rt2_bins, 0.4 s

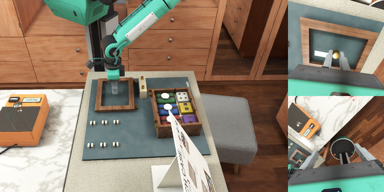R 575 60 347, 0 0 -100, 0 -100 0, 110. L 347 463 46, 0 0 -100, -80 -60 0, 21. Base. Camera 1043 1043 796, -64 -40 -66, -54 84 1

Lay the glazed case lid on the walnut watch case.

0 128 128 128 128 128 128 0 128 134 181 127 129 143 255 128 128 128
